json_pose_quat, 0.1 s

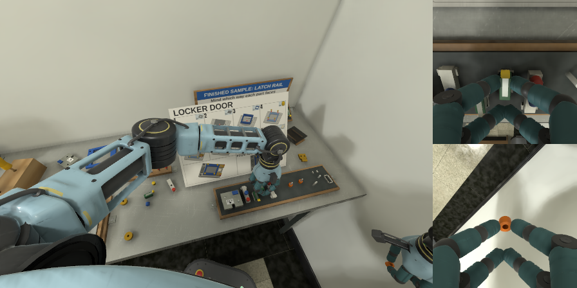R 267 -421 91, -8 -25 -97, 96 -29 0, 9, tips 18 -12 130, 19 14 131, -19 5 131, -19 -8 131. L 421 -79 41, -16 -8 -98, 46 -89 0, 6, tips 18 11 130, 19 -10 131, -19 -5 130, -19 5 130. Base. Camera 126 16 613, 61 16 -77, 25 -97 0
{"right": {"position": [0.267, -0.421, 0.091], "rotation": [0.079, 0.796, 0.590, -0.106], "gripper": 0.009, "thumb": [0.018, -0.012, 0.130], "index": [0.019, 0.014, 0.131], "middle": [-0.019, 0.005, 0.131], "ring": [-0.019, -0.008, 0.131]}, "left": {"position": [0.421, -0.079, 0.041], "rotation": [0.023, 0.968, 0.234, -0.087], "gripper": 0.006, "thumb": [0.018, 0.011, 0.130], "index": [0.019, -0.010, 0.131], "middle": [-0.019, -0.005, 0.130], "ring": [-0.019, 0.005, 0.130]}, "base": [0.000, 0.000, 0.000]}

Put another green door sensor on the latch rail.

{"right": {"position": [0.267, -0.420, 0.092], "gripper": 0.000, "thumb": [0.018, -0.010, 0.129], "index": [0.019, 0.009, 0.129], "middle": [-0.019, -0.001, 0.129], "ring": [-0.019, -0.002, 0.129]}, "left": {"position": [0.422, -0.079, 0.038], "rotation": [0.017, 0.969, 0.235, -0.070], "gripper": 0.000, "thumb": [0.018, -0.007, 0.122], "index": [0.019, 0.018, 0.114], "middle": [-0.019, 0.019, 0.114], "ring": [-0.019, -0.019, 0.114]}}
